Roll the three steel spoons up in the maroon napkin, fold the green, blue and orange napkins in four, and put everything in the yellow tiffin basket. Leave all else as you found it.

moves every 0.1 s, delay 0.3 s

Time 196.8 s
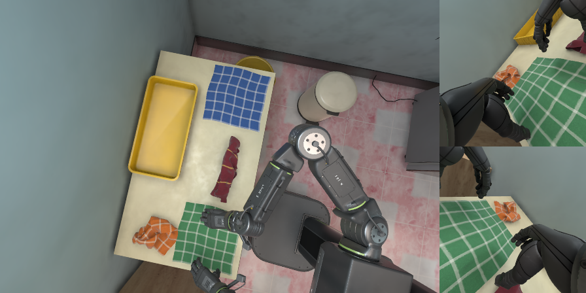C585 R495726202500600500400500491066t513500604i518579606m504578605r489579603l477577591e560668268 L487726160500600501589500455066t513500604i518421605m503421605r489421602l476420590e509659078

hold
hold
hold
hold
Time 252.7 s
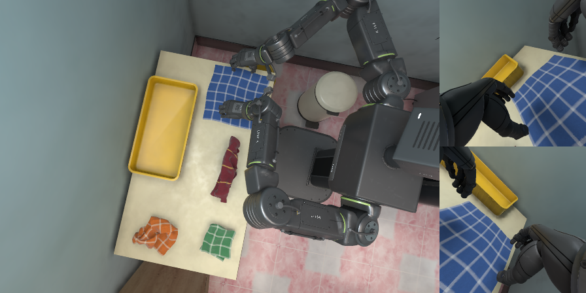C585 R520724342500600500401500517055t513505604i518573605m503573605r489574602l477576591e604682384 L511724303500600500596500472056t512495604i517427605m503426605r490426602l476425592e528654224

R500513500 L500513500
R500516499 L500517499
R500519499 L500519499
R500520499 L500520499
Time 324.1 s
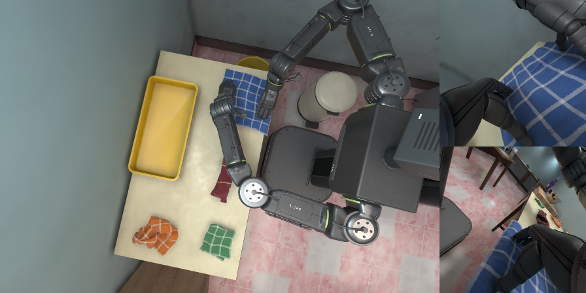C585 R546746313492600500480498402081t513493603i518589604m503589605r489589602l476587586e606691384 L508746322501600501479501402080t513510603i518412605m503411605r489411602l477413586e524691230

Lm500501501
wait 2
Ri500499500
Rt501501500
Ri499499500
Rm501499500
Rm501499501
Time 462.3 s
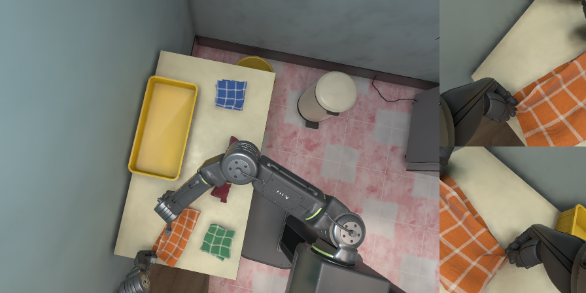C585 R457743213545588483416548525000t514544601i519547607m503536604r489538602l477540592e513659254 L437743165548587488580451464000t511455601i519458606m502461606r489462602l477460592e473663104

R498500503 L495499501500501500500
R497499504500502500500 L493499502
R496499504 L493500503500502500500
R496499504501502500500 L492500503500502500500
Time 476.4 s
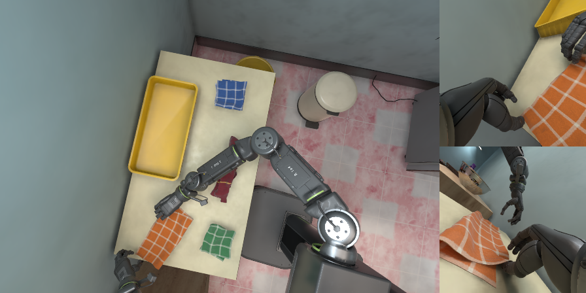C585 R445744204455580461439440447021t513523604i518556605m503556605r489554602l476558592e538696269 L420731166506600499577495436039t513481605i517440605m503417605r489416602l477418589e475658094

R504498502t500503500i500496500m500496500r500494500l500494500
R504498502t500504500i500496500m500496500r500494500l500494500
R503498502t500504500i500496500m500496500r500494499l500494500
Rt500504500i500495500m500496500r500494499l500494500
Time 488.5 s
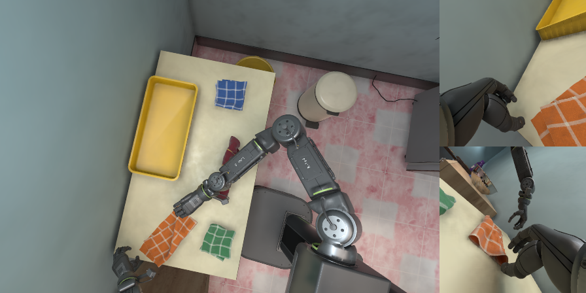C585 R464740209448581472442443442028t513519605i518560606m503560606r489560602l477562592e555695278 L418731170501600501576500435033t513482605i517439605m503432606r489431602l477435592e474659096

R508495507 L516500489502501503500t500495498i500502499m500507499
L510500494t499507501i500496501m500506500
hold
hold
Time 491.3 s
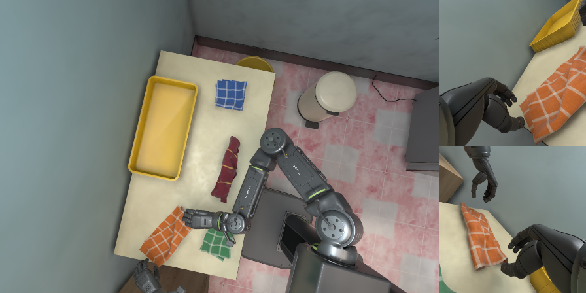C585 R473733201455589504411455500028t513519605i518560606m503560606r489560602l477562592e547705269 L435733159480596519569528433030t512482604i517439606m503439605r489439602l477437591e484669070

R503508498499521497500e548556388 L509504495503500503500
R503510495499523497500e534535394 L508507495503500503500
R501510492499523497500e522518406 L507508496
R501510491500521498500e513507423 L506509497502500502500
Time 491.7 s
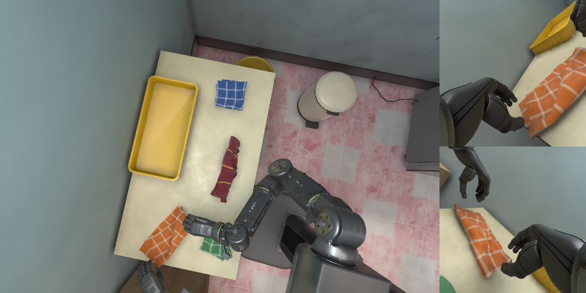C585 R473733196458591507411458514028t513519605i518560606m503560606r489560602l477562592e559731243 L437734158477595522567532433030t512482604i517439606m503439605r489439602l477437591e487672066

R500508491500518498500e507500439 L505507498
R500507493500514499500e504498455 L504506499501500501500
R500504495500511499500e502497468 L504504500
R500503497500507500500e501498481 L503503500
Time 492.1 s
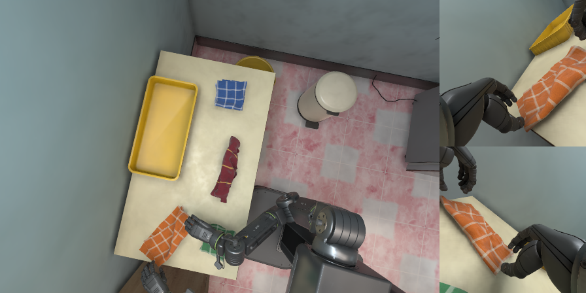C585 R474737194465592516416462539028t513519605i518560606m503560606r489560602l477562592e568740212 L440737156474593525566536434030t512482604i517439606m503439605r489439602l477437591e489676064

hold
R501500500
hold
hold
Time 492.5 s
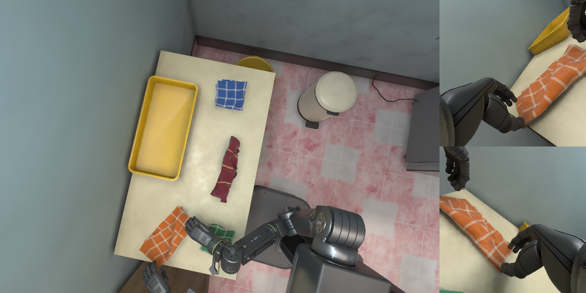C585 R473738192468593519421463548028t513519605i518560606m503560606r489560602l477562592e569740200 L440738156474593526566537434030t512482604i517439606m503439605r489439602l477437591e490678063

hold
hold
L501499502
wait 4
R500503501 L502503500
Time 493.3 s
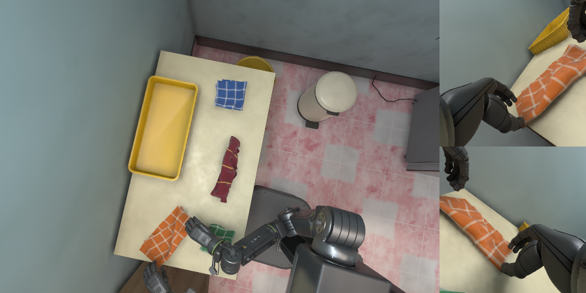C585 R473739192468593520421463549028t513519605i518560606m503560606r489560602l477562592e569739199 L441738156474593526566537434030t512482604i517439606m503439605r489439602l477437591e490678063

R499507501e498501507 L503507500
R499510501e497501511 L504510500
R498511501e496501513 L505511500
R499511502e497501513 L504511500
R499511502e497501511 L503511501
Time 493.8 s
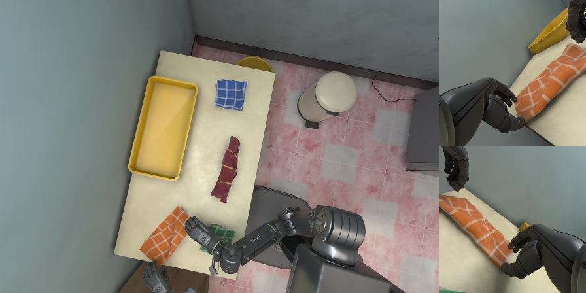C585 R473740192468593520421463549028t513519605i518560606m503560606r489560602l477562592e569740199 L441740156474593526566537435030t512482604i517439606m503439605r489439602l477437591e490679063

R500508502e498501508
Re498500505 L501504501
hold
hold
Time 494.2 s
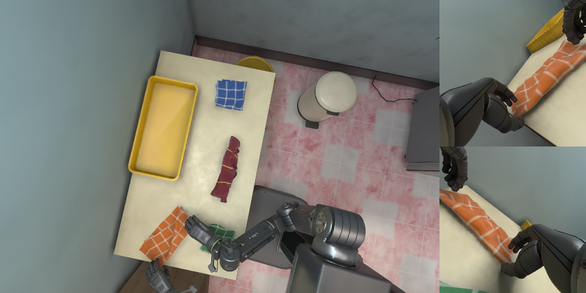C585 R472743192468593520421463549028t513519605i518560606m503560606r489560602l477562592e568740204 L442743156474593526566537434030t512482604i517439606m503439605r489439602l477437591e491681064

hold
Rt500505500i500493500m500494500r500496500l500496500 Lt500496500i500506500m500505500r500506500l500506500
hold
Rt500505500i500493500m500494500r500496500l500495500 Lt500496500i500507499m500505500r500506500l500506500
Rt500504500i500493500m500494500r500496500l500495500 Lt500496500i500507499m500505500r500506500l500505500
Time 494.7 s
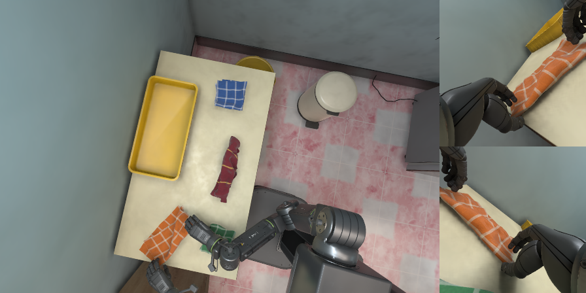C585 R472744192468593520421463549027t513520605i518559606m503560606r489560602l477561592e568740205 L442744156474593526566537434029t512481604i517440606m503439605r489439602l476437591e491682064

Rt500504500i500493500m500494500r500496500l500494500 Lt500496500i500506500m500505500r500506500l501505500
Rt500504500i500493499m500494499r500496500l500494500 Lm500505500r500506500l501505500
Rt500505500i500492499m500494500r500496500l500494500 Lt500496500i500504500m500505500r500506500l500505500
Rt500505500i500494499m500495500r500496500l500494500 Lt500496500i500506500m500505500r500506500l500504500
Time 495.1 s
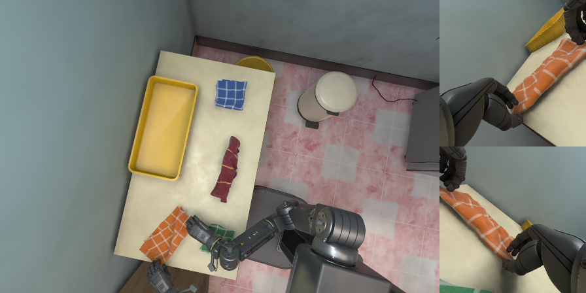C585 R472744193468593520421463549012t513526605i518550606m503551606r489554602l477555592e568740205 L442744156474593526566537434016t512476604i517449605m503446605r489447603l476445592e491682064

Rt500505500i500494499m500495500r500496500l500494500 Lt500496500m500505500r500506500l500505500
Rt500505500i500496499m500494500r500496500l500494500 Lt500496500i500506500m500505500r500506499l500505500
Rt500506500m500494500r500496500l501494500 Lt500496500i500506499m500505500r500506499l500505500
R501500500t500508499r500496500 Lt500495500i500505499m500505500l500505500
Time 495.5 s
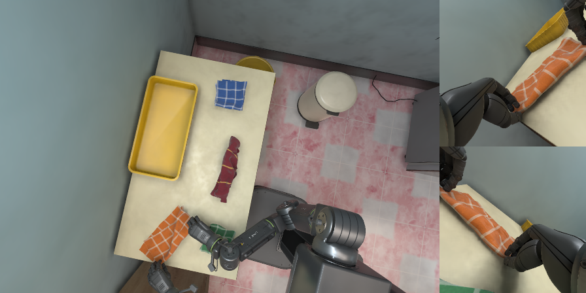C585 R472744193468593520421463549000t513531605i518542605m503545606r489549602l476547592e568740205 L442744156474593526566537434006t513472604i517454606m503453605r489455603l477451592e491682064

Ri499496499m500498499r500495500 Lt500495500m500506500l500505500
Rt501517494i498491496m501495497r500493500 Lt500493500i500504499
Rt503527488i497485493m501492495 Lt500494499i500503499m501502499
Rt504534482i497481490m501490494 Lt502483494i499509496m501506497
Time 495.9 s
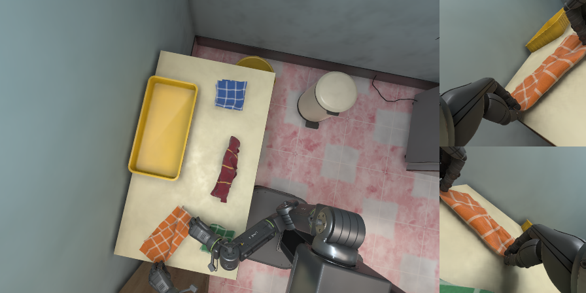C585 R472744192468593520421463549000t512532606i519542605m503540607r489545602l477541592e568740205 L442744156474593526566537434000t513470605i518458605m503457606r489461602l476457592e491682064

Lt503473488i498513494m501509495
Lt504468483i497517491m501511494
Li497517491
R501500501 L501500501
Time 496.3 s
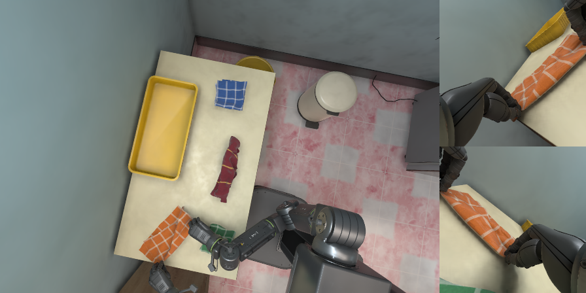C585 R472745192468593520421463549000t512534605i518541605m503540606r489538602l477540592e568740205 L442744156474593526566537434000t512466605i518461605m503460606r489462602l476460592e491682064

L501501501
R501501501
L501501501
hold
R500501501 L500502500
R500502501
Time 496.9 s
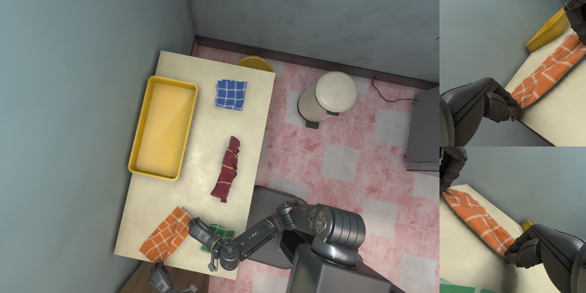C585 R472745192468593520421463549000t512534605i518541605m503540606r489538602l477540592e568740205 L442744156474593526566537434000t511463604i518462604m504461606r489462602l476460592e491682064

hold
Re498500504 L501502501
R501502500 L501503501
hold
L500503501500500500500
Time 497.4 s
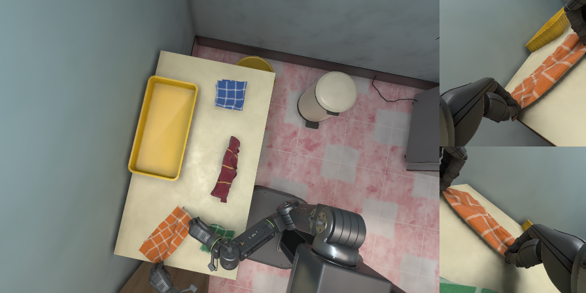C585 R472745192468593520421463549000t512535605i518541605m503540606r489538602l477540592e568740205 L442745156473593526566537434000t511462604i518462604m504461606r489462602l476460592e491683064

R500502501
hold
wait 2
R500497501 L500498500
R500493502e499500494 L500494501
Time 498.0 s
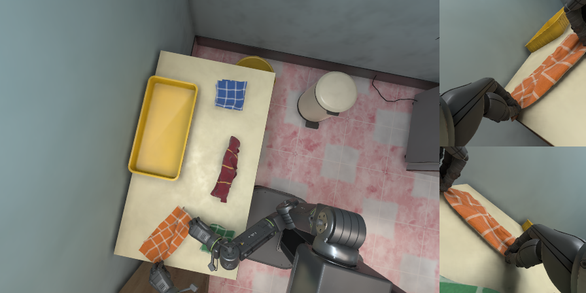C585 R472745192468593520421463549000t512535605i518542605m503540606r489538602l477540592e568740206 L442745156473593526566537434000t511462604i518462604m503460606r489462602l476460592e491683064

R499488502e499499490 L499490501
R500486502e499499488 L500486502
R500485502e498498487 L500484502
R500486502e498498488 L500485502
R500489502
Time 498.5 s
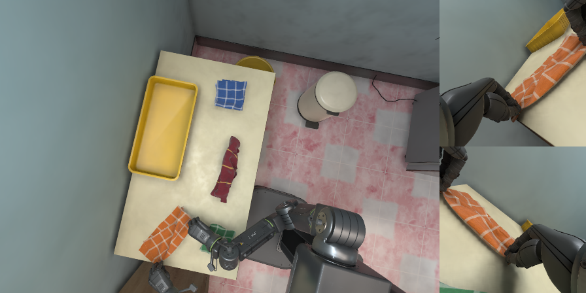C585 R472744193469593520421463549000t512535605i518542605m503540606r489538602l477540592e568740205 L441744156474593526566537434000t511462604i518462604m503460606r489462602l476460592e491682064

L500494501
Lt506475486
hold
hold
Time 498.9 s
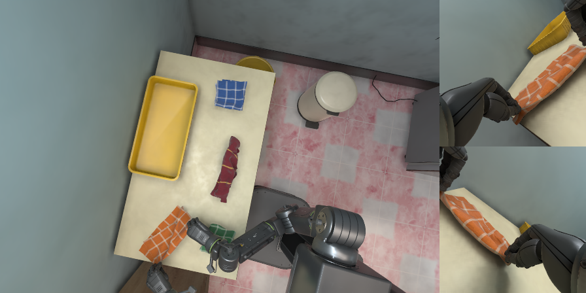C585 R471740193468593520421463549000t512535605i518542605m503540606r489538602l477540592e567740201 L441739157473593526566537435000t510460603i518463604m503460606r489462602l476460592e490679064

Lt502504501i500496501m500498499r500496500l500496500
hold
Lt503496498i499501499m500501498
Lt505478489i498513494m501507496
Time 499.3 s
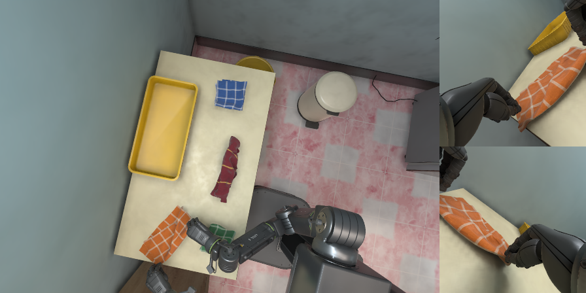C585 R471739193468593520421463549000t512535605i518542605m503540606r489538602l477540592e567739200 L441739157473593526566537434000t511460603i518462604m503460606r489461602l477460592e490679064

Lt504482491i498512495m501506496
L502500500499500499500t503493496i500503499m500500499r500496501l500496501
L502500500497499498500t501511501i500490502m499492501r500489501l499488501
L502500500495498495500t500523502i500482502m499484501r500487500l500486500
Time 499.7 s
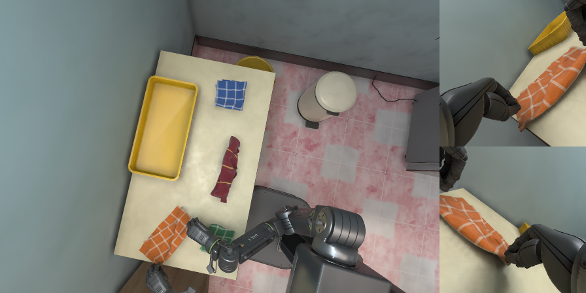C585 R471739193468593520421463549000t512535605i518542605m503540606r489538602l477540592e567739201 L441739157473593526566537435000t511459602i518460605m504458606r489458602l476456592e490679064

L502500500494497494500t500523502i500481501m500487500r501491499e490484509
L502500499493497492500m500490499r500492500l501494499
L502500499492496492500t500506500i499494499l501495500
L502502499492496492500
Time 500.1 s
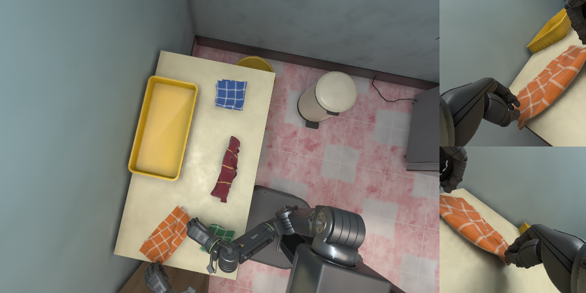C585 R471739193468593520421463549000t512535605i518542605m503540606r489538602l477540592e567739201 L441739156476594523568533434012t512472604i519448606m503446606r489447602l476444592e489678065

L502503499493496493500i499500500l500498500
L502505500494496493500t501499501i499501500
L502505500495497494500
L501506501496497495500
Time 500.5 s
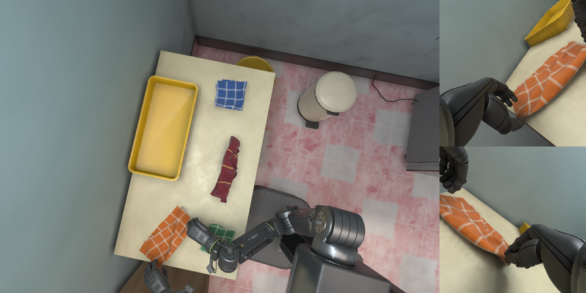C585 R471739193468593520421463549000t512535605i518542605m503540606r489538602l477540592e567740200 L442740156484598514573521435029t512482604i519440605m503440605r489441602l477439592e486672068

L501506500497498497500
L501507501498499498500
L501507501498499499500
L501507501
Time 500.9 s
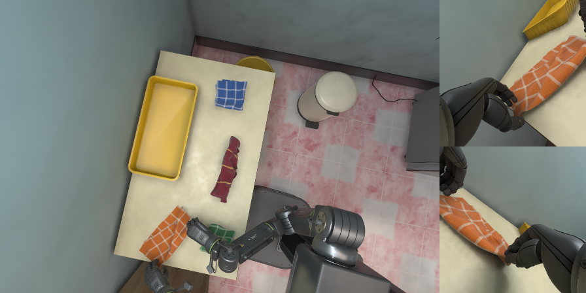C585 R471739193468593520421463549000t512535605i518542605m503540606r489538602l477540592e567740200 L442742155490599508577513437028t512481605i518440606m503440605r489441602l477438592e484670071

L501506501
L501505500
L501504500500500500500
L501504500
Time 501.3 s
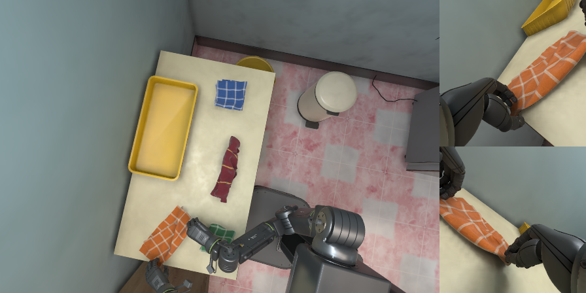C585 R471739193468593520421463549000t512535605i518542605m503540606r489538602l477540592e567740200 L442744155492599506577510438028t512481605i518440606m503440605r489441602l477438592e483671072

hold
hold
hold
L502501501t500496500i500504500m500503500r500503500l500503500
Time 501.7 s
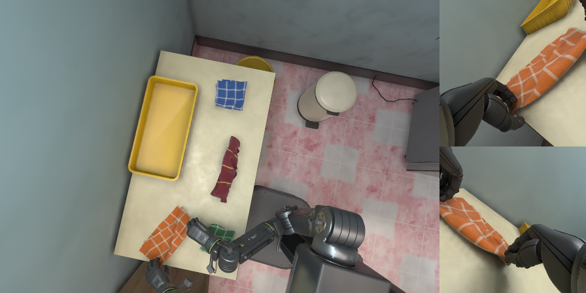C585 R471739193468593520421463549000t512535605i518542605m503540606r489538602l477540592e567740200 L442746155492599506577510438028t512481605i518440606m503440605r489441602l477438592e483672073

L502501502t500494500i500506500m500505500r500506500l500505500
Li500506500m500505500l500505500
Lt501494500i500506500m500505500r500506500l500505500
Lt502493500i500506500m500505500r500506500l500505500
Lt502492500i500506500m500505500r500506500l500506500
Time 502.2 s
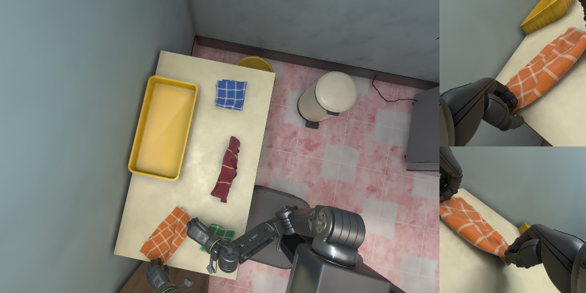C585 R471739193468593520421463549000t512535605i518542605m503540606r489538602l477540592e567740200 L442746155492599506577510438022t511479605i518445606m503443605r489445602l477442592e483672073

Lt502491499i500507500m500505500r500506500l500506500
Lt502489499i500507500m500505500r500506500l500506500
Lt502489499i500508499m500506500r500506500l500506500
Lt503489499i500508498m500506500r500506500l500506500
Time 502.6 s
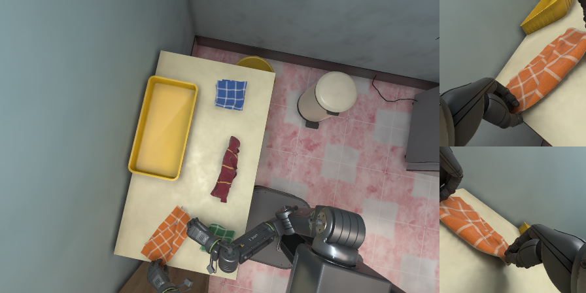C585 R471739193468593520421463549000t512535605i518542605m503540606r489538602l477540592e567740200 L442746155492599506577510438014t510477606i518451606m503449605r489452603l477449592e483672073

L501502501t503488499m500506500r501506499l501506500
Lt503487498m501506499l501505500
Lt504488497i499503499m501502499
Lt505476492i498509496m501504498
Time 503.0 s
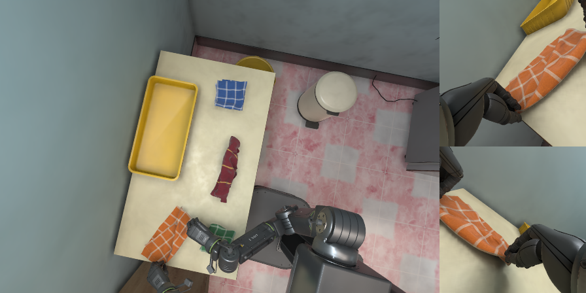C585 R471739193468593520421463549000t512535605i518542605m503540606r489538602l477540592e567740200 L442746155492599506577510437003t509474606i518460605m503455606r489459603l476456592e483672073

Lt506466486i498514493m500506497
Lt508461482i498516492m500508496
hold
Lt508463482
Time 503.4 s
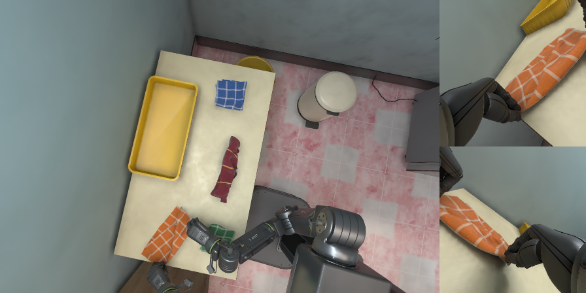C585 R471739193468593520421463549000t512535605i518542605m503540606r489538602l477540592e567740200 L442746155492599506577510438000t509472606i516461604m504458605r490462602l477460592e483672073

hold
L500498502
L499494502501500501500
L499491503502500502500
L499488503502500503500
L500487502502500503500t508471487i498511494m503507497
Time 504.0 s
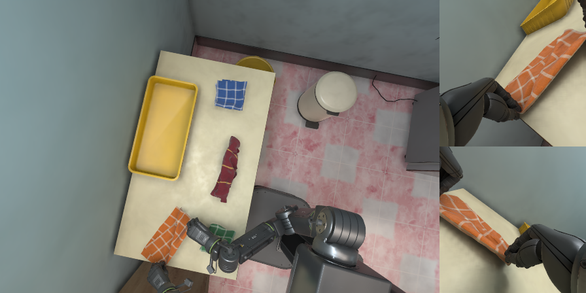C585 R471739193468593520421463549000t512535605i518542605m503540606r489538602l477540592e567740200 L442746155492599506577510438000t507469605i518463604m501458605r490462602l477460592e483672073

L500486501502500503500t506480493i499506497m503505498
L500487501502500503500t506481493m502505498
L500487502502500502500
L500490502502500502500i497505497
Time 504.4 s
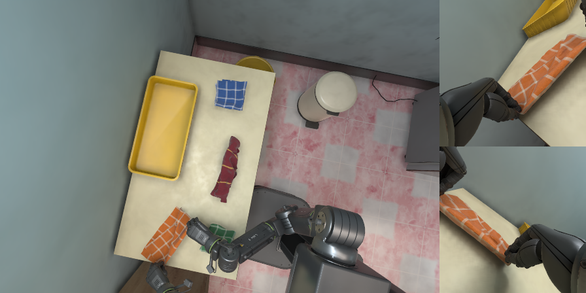C585 R471739193468593520421463549000t512535605i518542605m503540606r489538602l477540592e567740200 L442743156489599508577513438000t508467605i518463604m502457605r490462602l477460592e483672072

hold
hold
Li498507497
hold
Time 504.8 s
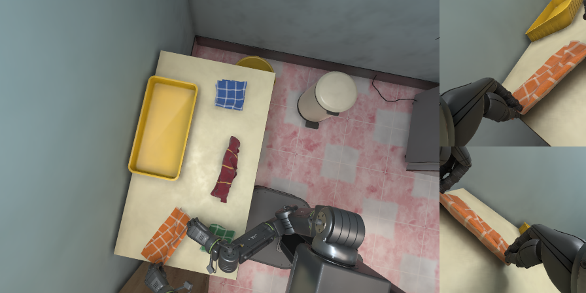C585 R471739193468593520421463549000t512535605i518542605m503540606r489538602l477540592e567740200 L441739156487599510577516438000t509466605i520463604m503456606r490462602l477460592e484671071

hold
R500497502 L500497501
R498493504500499500500e497498497 L500494503500499500500
R497489506e495498495 L499489505
R496488506e495497495 L499487506500498500500
R498491505500499500500e495498496 L499489505
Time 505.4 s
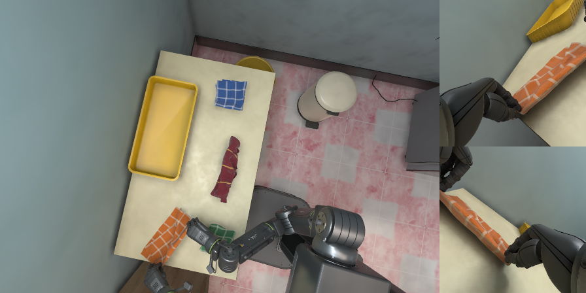C585 R471739193468593520421463549000t512535605i518542605m503540606r489538602l477540592e567740200 L441739157486598511577517438000t508466605i519462604m503456606r490462602l477460592e484671070

hold
hold
hold
hold
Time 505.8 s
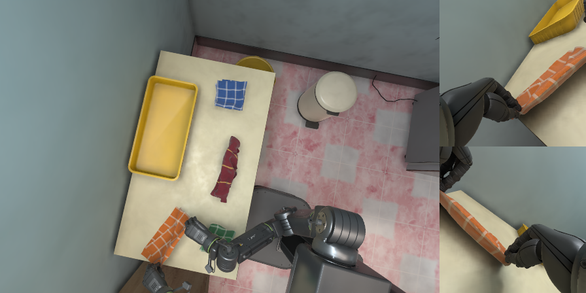C585 R470736195468593519421463548000t512535605i518542605m503540606r489538602l477540592e566739199 L440735158486598510578517440000t508466605i519462604m503456606r490462602l477460592e484669071

R500498503500498500500 L501497502500499500500
R498497505500496501500e496501513 L500495505500497500500
R496494509500492501500e493502522 L500493508500495500500
R494493511500490501500e492502528 L500491510500493500500
R493491514500488501500e492501528 L501489511499492500500
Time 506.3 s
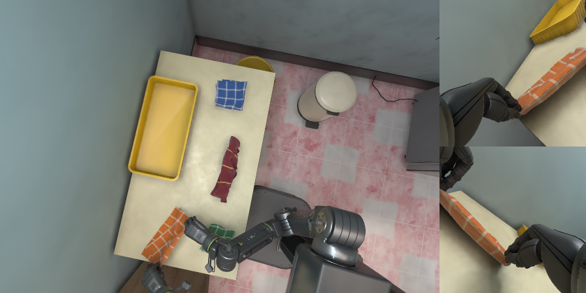C585 R470735195468593519420463547000t512535605i518542605m503540606r489538602l477540592e565739199 L440734158486598510578517440000t508466605i519462604m503456606r490462602l477460592e484669071

R493491514500488501500e493500526 L501488511499492500500
R492489515500488501500e493499525 L502487510499492500500
R492489514500488502500 L502488509499492499500
R491488515500489502500 L503487509499492499500
